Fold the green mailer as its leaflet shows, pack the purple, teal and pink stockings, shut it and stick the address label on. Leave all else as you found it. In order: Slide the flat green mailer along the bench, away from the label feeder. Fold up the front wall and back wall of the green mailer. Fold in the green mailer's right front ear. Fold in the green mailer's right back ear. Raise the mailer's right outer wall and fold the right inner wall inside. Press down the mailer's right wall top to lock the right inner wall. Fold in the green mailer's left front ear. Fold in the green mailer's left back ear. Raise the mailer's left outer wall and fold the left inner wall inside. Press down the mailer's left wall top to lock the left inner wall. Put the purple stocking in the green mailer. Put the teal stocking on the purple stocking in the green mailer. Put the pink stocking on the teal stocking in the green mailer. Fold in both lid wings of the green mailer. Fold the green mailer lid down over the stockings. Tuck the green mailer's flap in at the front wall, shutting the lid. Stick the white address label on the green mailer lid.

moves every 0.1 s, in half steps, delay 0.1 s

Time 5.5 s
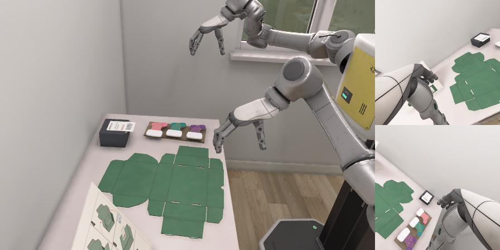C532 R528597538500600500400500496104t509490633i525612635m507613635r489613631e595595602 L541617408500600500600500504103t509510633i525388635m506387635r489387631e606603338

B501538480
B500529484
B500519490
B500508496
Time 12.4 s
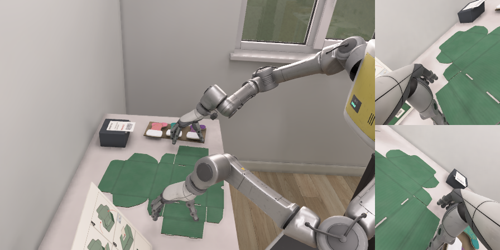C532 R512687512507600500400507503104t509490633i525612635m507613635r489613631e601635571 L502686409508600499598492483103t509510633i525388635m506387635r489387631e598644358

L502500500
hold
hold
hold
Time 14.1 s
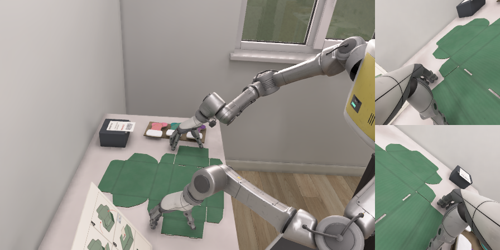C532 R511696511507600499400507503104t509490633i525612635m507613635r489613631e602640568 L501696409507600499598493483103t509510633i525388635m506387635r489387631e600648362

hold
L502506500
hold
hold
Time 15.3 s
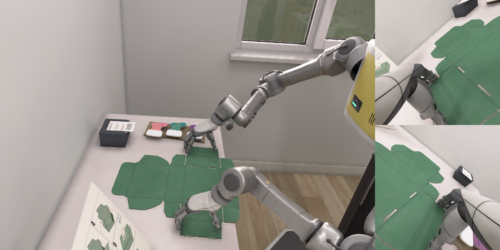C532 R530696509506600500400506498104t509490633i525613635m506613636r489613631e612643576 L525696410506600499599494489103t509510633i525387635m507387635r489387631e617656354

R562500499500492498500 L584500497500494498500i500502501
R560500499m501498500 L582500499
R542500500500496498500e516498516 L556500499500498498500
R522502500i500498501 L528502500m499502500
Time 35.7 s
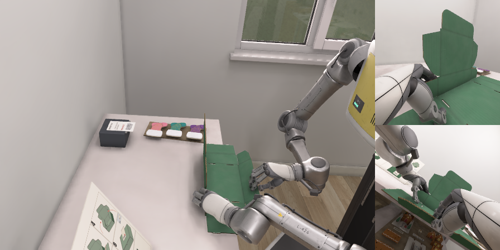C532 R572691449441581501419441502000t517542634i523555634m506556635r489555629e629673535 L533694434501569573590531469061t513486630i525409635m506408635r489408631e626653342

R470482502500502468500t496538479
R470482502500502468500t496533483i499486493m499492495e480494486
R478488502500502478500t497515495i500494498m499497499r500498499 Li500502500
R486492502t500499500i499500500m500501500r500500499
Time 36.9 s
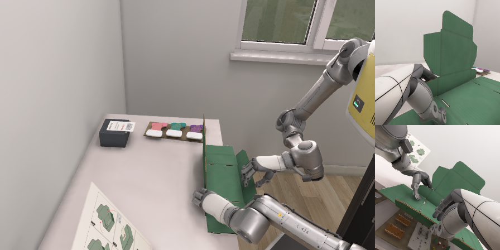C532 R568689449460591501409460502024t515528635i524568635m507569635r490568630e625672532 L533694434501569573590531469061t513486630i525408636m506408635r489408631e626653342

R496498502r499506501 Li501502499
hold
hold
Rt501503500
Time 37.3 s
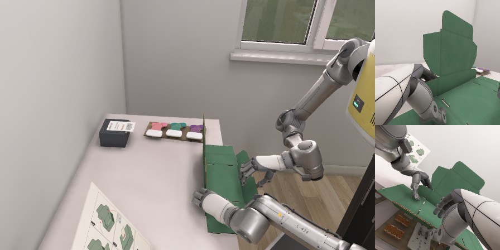C532 R567688449459591501409459502034t514523633i525573635m507573635r489574631e625672533 L533694434501569573590531469061t513486630i525408635m506408635r489408631e626653342

Rt501505500 Li500502500
hold
Rt501506500
Rt501507500
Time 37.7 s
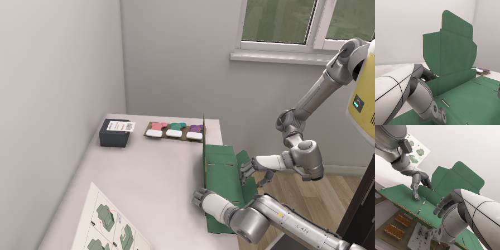C532 R568688449459591501409459502034t514523634i525573635m507573635r489574631e625672533 L533694434502569572590531469061t513486630i525408635m506408635r489408631e626653342

Rt501507500
R494500500500500498500t501507500
R476496498500500488500t501507500
R454488499500500476500
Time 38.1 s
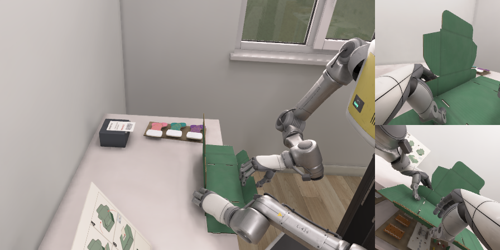C532 R567688449461592501408461502032t514525635i525573635m507573635r489574631e625672532 L533694434501569572590531469061t513486630i525408635m506408635r489408631e626653342

R448488499500500472500t501508499
R454496501500500476500e468486484
R460502500500500484500t502510498e474486492 Li500503500
R462506500t502511498e480490496
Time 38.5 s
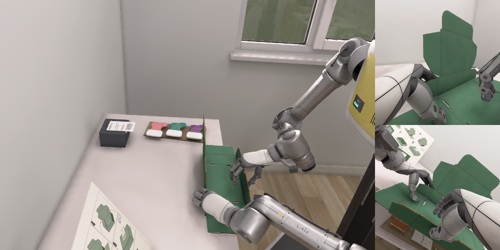C532 R559686449478597501403478502033t514524635i525573635m507573635r489574631e620670529 L533694434501569572590531469061t513486630i525408635m506408635r489408631e626653342

R464510500e486494500
R468512500t502510498e490494502
R472514500e492494502
R476516500
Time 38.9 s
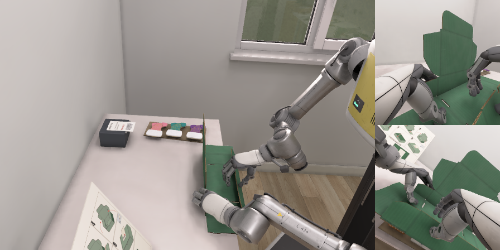C532 R553688449479598501402479502030t515527634i525573635m507573635r489574631e616668528 L533694434501569572590531469061t513486630i525408635m506408635r489408631e626652342

R482512500
hold
R508496500
R532484500t501506499m500499500r500499500
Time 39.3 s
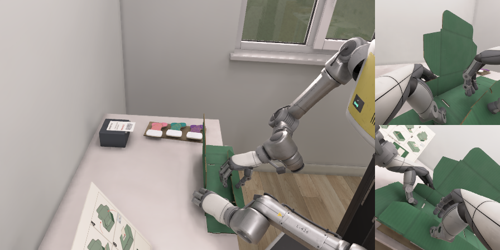C532 R552689449479598501402479502029t515528634i525573635m507573635r489574631e616668528 L533694434501569572590531469061t513486630i525408635m506408635r489408631e626652342

R554466515498500500500t500501500i500497500m500495500r500495500
R568454537498500500500t500498500i500493500r500495500e528510532
R569462563496500502500i500491501m500495500r500495500e539510562
R563480585494498504500t500498500i500496500m500495500r500495500e553508587
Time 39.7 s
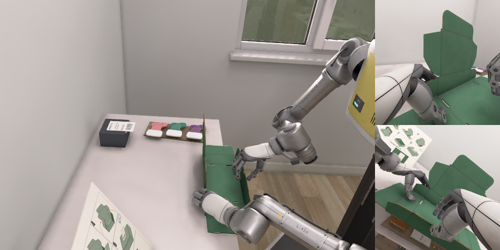C532 R566680456478597498403478503023t515529634i525567636m507568635r489569631e623670535 L533694434502569573590531469061t513486630i525408635m506408635r489408631e626652342

R555494599492498504500i500496500m500495500r500495500e565500609
R547504603492498502500i500494500m500495500r500495500e573486619 Li500503501
R535514608492498502500i500495500m500495500r500495500e577470629
R521520610492498504500i500494500m500495500r500495500e580454633
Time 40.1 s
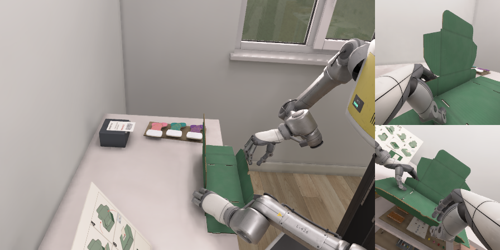C532 R575680475475597492403475502018t515528634i525562636m507563635r489563632e634669553 L533694434501569572590531469061t513486630i525408636m506408635r489408631e626652342

R513526612494498504500i500494500m500494500r500494500e579440631
R509526608494498504500t500501501i500496500m500497500r500495500e577428619
R505518572t501511498i499495497m499497498
R500508528498500500500t500503500i500499499m500499499 Li501503499
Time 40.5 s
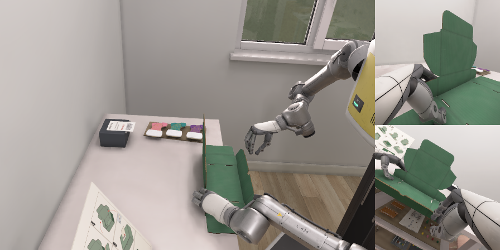C532 R579685498472595487404472502011t515528634i525555636m507557635r489556632e650657581 L533694434501569572590531469061t513486630i525408636m506408635r489408631e626652342

R496504502t500503500m500498500r500499500
Rt500503501m500499501
Rt501505501i500500501
Rt501506500
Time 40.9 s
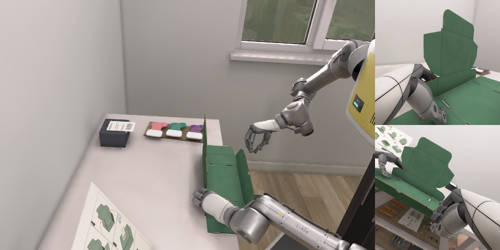C532 R579685499472595487404472502004t516535634i525555635m506555635r489555632e653654585 L533694434501569572590531469061t513486630i525409635m506408635r489408631e626652342

R496502498t501506500
R492504496t501506500
Rt501505500
Rt501505500i500499500
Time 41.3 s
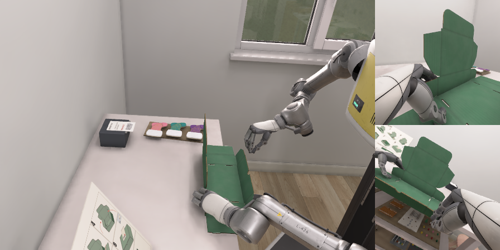C532 R578685499472595487404472502000t517542635i525555636m506555635r489555632e653654585 L533694434501569572590531469061t513486630i525409635m506408635r489408631e626652342

Rt502518493i498490496m500495498 Li500502500
Rt504531485i496482491m499491495
Rt502522490i497487494m500494497
Rt504519491
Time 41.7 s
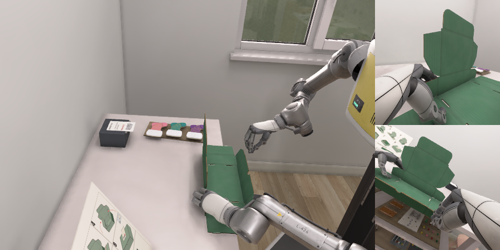C532 R578685499472595487404472502000t518548633i524556636m506552634r489555632e653655584 L533694434501569572590531469061t513486630i525409635m506408635r489408631e626652342

R496502500t502509495i499491496m500499499
R496510502500500506500t500500499i498497499m500501501
R494524504500500516500t500498500i499499500m500502501
R494532508500500522500t500499500
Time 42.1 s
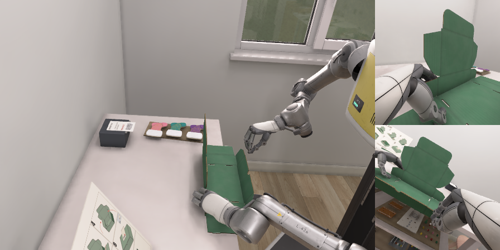C532 R578687500469594487405469503000t518546633i526556636m506553634r489555632e654655585 L533694434502569572590531469061t513486630i525409635m506408635r489408631e626652342

R496536508500498522500 Li499502500
R486522504500498514500i499498499
R468500500i499498499e480498500
R454486499500500498500e458494500
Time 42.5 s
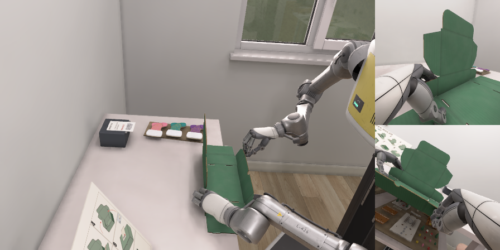C532 R575692501457589487410457501000t518545633i525556636m506553635r489555632e661656584 L533694434501569572590531468061t513485630i524408635m506408635r489408631e625652342

R454482497500500494500m499500500e454494499
R456482490500500492500m500501500e452498493 Li501502501
R460484480500500490500m500501500e448504485
R464486474500500488500e444506479
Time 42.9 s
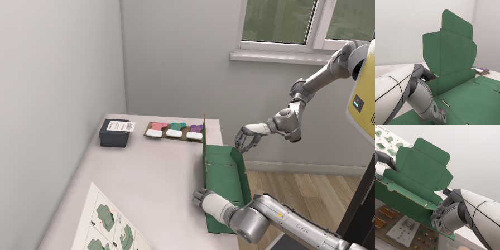C532 R567688500461591487408461502000t518545633i525555636m506553634r489555632e652655584 L533694434501569572590531468061t513486630i525408636m506408635r489408631e625652342

R464484470500500488500e444506477
R464486458502502484500e430510461
R465488438506502478500e411518437 Li500502499
R477492426508502470500e407520425
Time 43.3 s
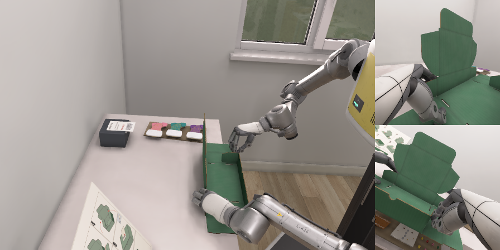C532 R560685493471595487404471502000t517544633i525554635m506554634r489555632e639656579 L533694434501569572590531469061t513486630i525408636m506408635r489408631e626652342

R497500428506500464500e421516425
R498488464498498476500t504518493i498489495m500495498e458500466 Lt498512501
R476462514484498498500t507533483i495481490m499490495e498480528
R453458551476498508500t508538478i494477488m499489494 Li501502500
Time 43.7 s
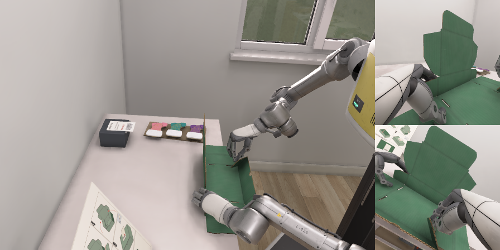C532 R558683483489599487401489502000t518547632i526554635m506553634r489555632e624659566 L532694434502569572590531468061t513486630i525408635m506408635r489408631e625652342

R437474563474496506500
R425494563476496502500i493475487 L502526502
R419512559478498498500t504531481i493472486m501499500
R419520557480498498500t505523486i495477489m501502501
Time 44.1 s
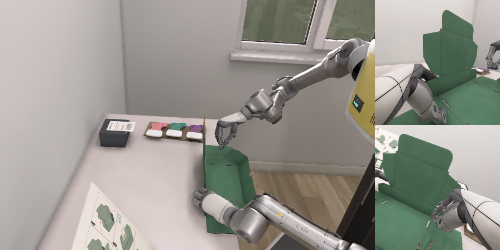C532 R545678495486594470401486501000t519554631i526558636m505543629r488555631e628651579 L532694434501569572590531468061t513486630i525408635m506408635r489408631e625652341

R419522555478498502500t503515491i496482492m501504502e500474526 Li500503500
R421524549476496510500t501504497i498489496m500506504
R422526543476496518500t500499499i498493498m500507504
R442534521480498520500t498492501i497499500m500509504
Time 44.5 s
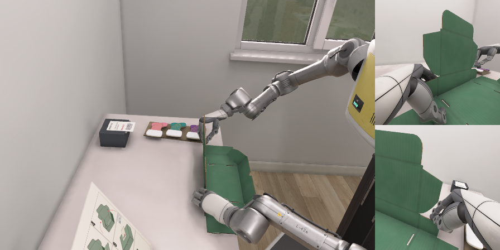C532 R526683506483586452402481501000t519551631i527557636m506546631r489555632e628646584 L532694434502569572590531468061t513486630i525408635m506408635r489408631e626652341

R466544490488500518500t499493501m500508504 Lt498511501
R496540478498502514500
R524522484506502508500
R542506492510504506500 Li499503501
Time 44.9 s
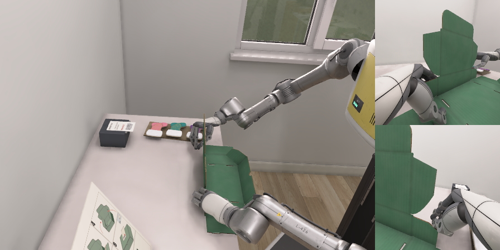C532 R522689504475582449404472502000t518547631i526557636m506553634r489555632e631653578 L532694434502569572590531468061t513486630i525408635m506408635r489408631e626652341

R546506493512504504500
R544506487514504504500m501500500
R540504478514504506500t501507498i498494498m500498499 Li500501500
R540502470516506508500t505522490i496485493m500493496
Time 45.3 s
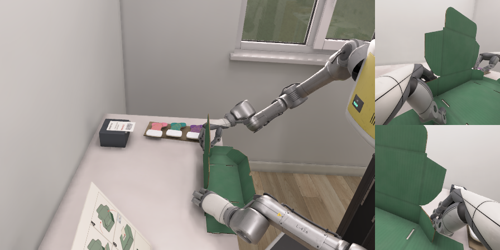C532 R532689503471585457405468502000t518546631i526556636m506553635r489555632e640658576 L532694434501569572590531468060t513486630i524410636m506408635r489408631e625652341

R538500468516506508500t507534480i494478488m499489494e528528470 Li500500499
R530500464516506506500t505525486i495483492m499492496 Lt498510502i500499499
R520500460514506506500t503513492i496487495m500498499
R510500466510504506500t501504496i502487496m501504502
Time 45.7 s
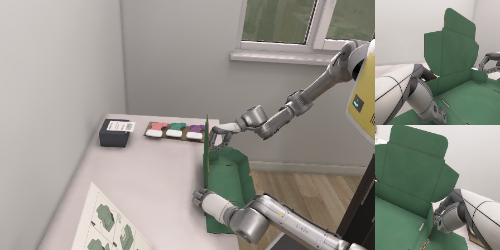C532 R539689496463588470407462502000t519553629i519561637m505545631r489555632e646666567 L533694434501569572590531468060t513485630i524409635m506408635r489408631e625652341

R502500482t504519488i502476490m501500500 Li501500500
Rt506528483i493475487m500496498
Ri494475487
Rt506528484i496473486
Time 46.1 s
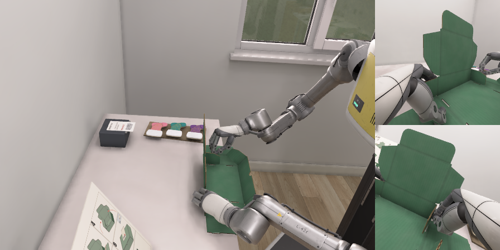C532 R540689494462588472408461502000t520555628i525560637m505544630r489555632e647668565 L533694434501569572590531468061t513485630i525408635m506408635r489408631e625652341

R500500490504502502500i495472486
R504500472510504506500t506526484m500499499 Lt498510501
R502500460514504510500t506526484
R494502460512506512500t504520488i495475489m501501500 Li501502501
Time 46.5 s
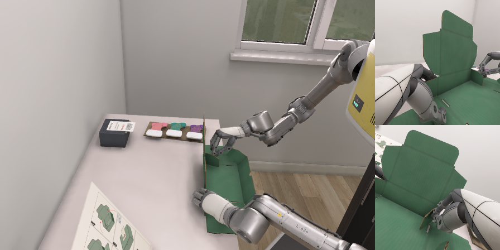C532 R540689490459588477409458502000t520556628i526560637m505543629r489555632e647669562 L533694434502569572590531468061t513485630i525407635m506408635r489408631e626652341

R488502466510506514500t503512493i496480492m501504502
R484502468510506516500t501505497i498485495m501506503 Lt498509502
R482504472510506518500t499496500i498490497m500507504e500514460 Li500503500
R480504482508504518500t498489503i496498500m500508505e500512470
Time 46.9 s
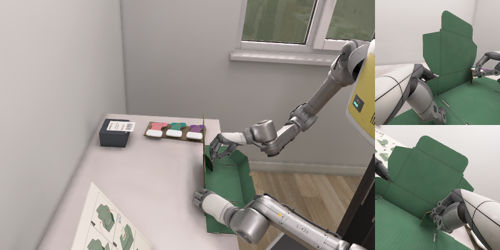C532 R538688483448584486415448502000t520555629i529558637m506546630r489555632e647674551 L533694434501569572590531469061t513485630i525407636m506408635r489408631e626652342

R480504488506504518500i498497499e504510474 Li500504500
R480504490506504518500i499498499 Lt498509502
R492494504504498514500t499495501 Lt498508502i500504499
R516480530502486508500
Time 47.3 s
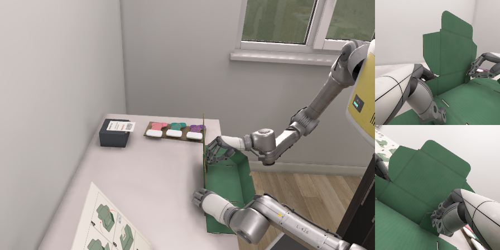C532 R534688481437577492422437501000t518545631i526555636m506552635r489555632e647676544 L533694434501569572590531469060t513485630i525407636m506408635r489408631e626652342

R531470548500478502500t499495501i501506502m501504501r500504500
R531472550498474500500t497483502i504519504m501516502r500514501 Lt499508502i500504500
R525478546496474500500t495469501i504534503m500528501r500525501 Lt499507502i500505500
R522480542496474500500t495469500i501531501m500529500r500527500
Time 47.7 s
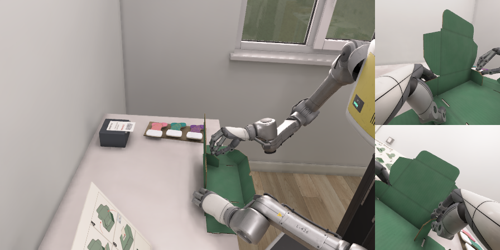C532 R541682491438576480425435487027t515527633i529572639m507569637r489569633e653669564 L533694434502569572590531468059t513484630i525408635m506408635r489408631e625652341

R520480540496474502500i499521499m500518499
R520484540496474502500t499492500i498514498m500512499r500513499
R524488542496476502500i498510497
R532490542496476504500t500501500i499508497 Lt499507502
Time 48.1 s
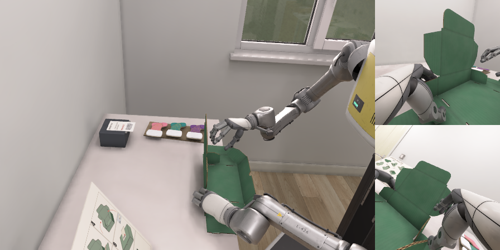C532 R545678498441574468429434477066t512508633i526590640m507590636r489590632e656662576 L533694434502569572590531468059t513484630i525408635m506408635r489408631e625652341

R544494540494480508500t500501501 Lt499507503
R554504533492488514500i500498498
R562514525492496516500 Lt498508503i500504501
R568522519492502518500t500501501i499497499 Lt498510502
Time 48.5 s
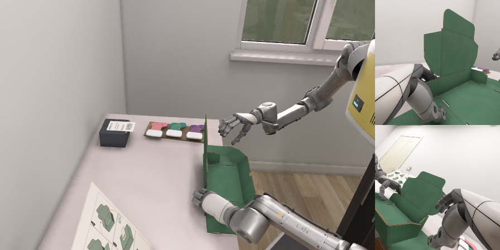C532 R556677506440568458437427471068t512509634i526593636m507592636r489592632e672661578 L533694433502569572590531468058t513483632i525409635m506408635r489408631e625652341

R568528515492506520500t500501500
R566532515490510520500 Lt498512502
R558536513492512520500 Lt498513502
R544544510492514520500e560516353 Lt498514502
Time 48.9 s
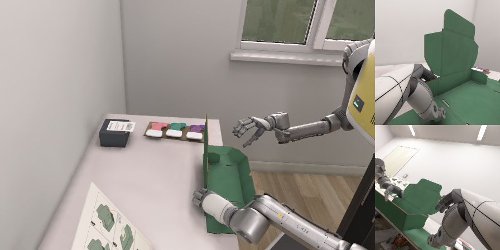C532 R573682510428554457449416479066t512510634i525592636m507592636r489592632e704671544 L533694433501569572589531468058t513483633i525409636m506408635r489408631e625652341

R530550508492516520500e532512364 Lt497515501i500503499
R516554506494516518500 Lt497516501
R504560504496516518500e491510418 Lt497517500
R494564502496516518500e477512440 Lt497518500
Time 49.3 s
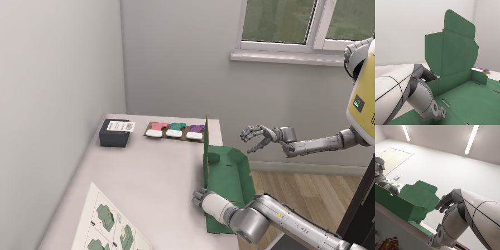C532 R578692512416540464461409488066t512510634i525592636m507592636r489592632e707673520 L532693433502569572590531468058t513483634i525409635m506408635r489408631e625652341

R490562502496518518500e467514454 Lt497519500i500502500
R488562500496518516500e464514466 Lt497520499
R488562500496518516500e460514480 Lt497521499i500501500
R488564502496518516500e454516495 Lt497522499
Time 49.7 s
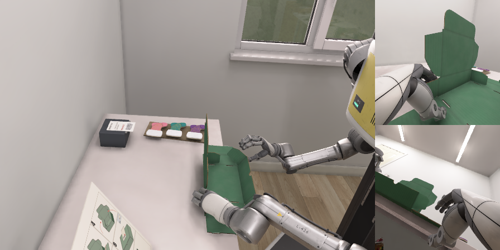C532 R576703513408528473472404494066t512510634i525592636m507592636r489592632e702675514 L532693433502569572590531468059t513484633i525410635m506408635r489408631e625652341

R488550502498514512500e462512502
R492524500 Lt497522499
Li500501500
R498502500 Li501500500
